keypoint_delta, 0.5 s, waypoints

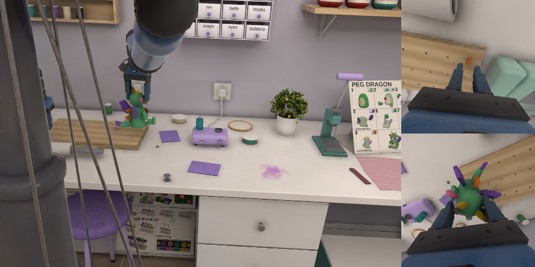R -231 434 1262, -1 100 -4, -97 0 23, 65. L -601 555 1231, 1 98 18, -100 0 5, 26. Base. Camera 626, 1 42 91, 100 -4 0

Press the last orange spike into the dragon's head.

R500498499461501510538501491 L501523501500500499499500498 B500500500
